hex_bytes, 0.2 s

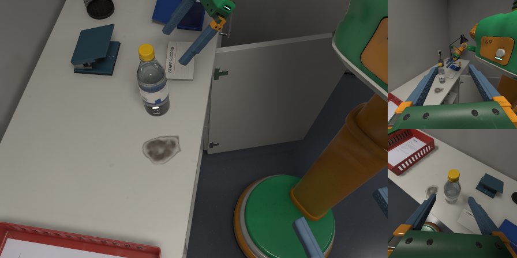R -43 536 480, -63 72 -29, -40 2 91, 80. L 147 346 82, -32 7 95, 95 -6 32, 80. Camera 1113, -1 89 47, 100 1 0

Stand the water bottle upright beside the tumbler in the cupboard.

7E98048BE800800800000801805802800800800000
